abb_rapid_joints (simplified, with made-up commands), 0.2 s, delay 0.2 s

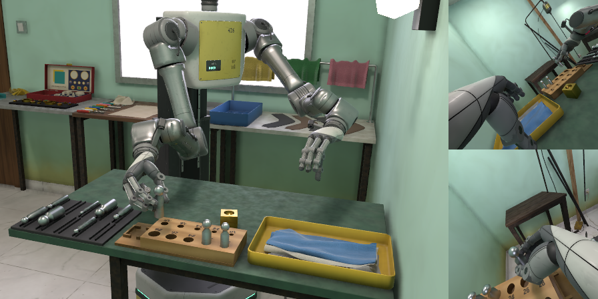R joints 21 -4 52 107 -4 -57 59, 568 -604 900, 84 8 -53, 3 -99 -11, 17, tips 16 37 133, 25 69 135, 7 71 135, -11 47 60. L joints 53 1 -34 65 69 -46 -39, 716 -213 928, 13 -48 -87, -24 84 -49, 93, tips 10 4 133, 25 -106 136, 6 -106 136, -11 -107 132. Torso joints 768. Base. Camera 1356 -1152 1303, -69 66 -28, 69 73 2
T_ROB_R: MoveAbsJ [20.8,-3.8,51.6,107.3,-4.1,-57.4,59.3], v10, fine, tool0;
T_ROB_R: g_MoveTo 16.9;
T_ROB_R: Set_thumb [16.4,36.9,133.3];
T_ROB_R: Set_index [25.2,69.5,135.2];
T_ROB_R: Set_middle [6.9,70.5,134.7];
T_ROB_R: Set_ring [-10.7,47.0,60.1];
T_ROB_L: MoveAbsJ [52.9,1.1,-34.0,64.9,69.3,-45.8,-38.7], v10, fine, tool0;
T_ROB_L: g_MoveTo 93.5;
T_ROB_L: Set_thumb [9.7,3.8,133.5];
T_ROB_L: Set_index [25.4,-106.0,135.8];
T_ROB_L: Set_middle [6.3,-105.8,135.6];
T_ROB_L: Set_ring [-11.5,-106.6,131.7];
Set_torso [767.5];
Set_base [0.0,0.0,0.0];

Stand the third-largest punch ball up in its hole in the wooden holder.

T_ROB_R: MoveAbsJ [14.7,-1.7,43.2,101.8,5.0,-40.9,60.9], v200, fine, tool0;
T_ROB_R: g_MoveTo 2.0;
T_ROB_R: Set_thumb [16.4,66.9,120.3];
T_ROB_R: Set_index [22.8,52.4,129.3];
T_ROB_R: Set_middle [6.1,54.7,127.9];
T_ROB_L: MoveAbsJ [52.9,1.1,-33.9,64.8,69.3,-45.8,-38.8], v10, fine, tool0;
T_ROB_L: g_MoveTo 93.9;
T_ROB_L: Set_thumb [9.6,4.0,133.4];
T_ROB_L: Set_middle [6.3,-105.9,135.6];
T_ROB_L: Set_ring [-11.4,-106.8,131.7];
Set_base [0.0,-0.1,0.0];
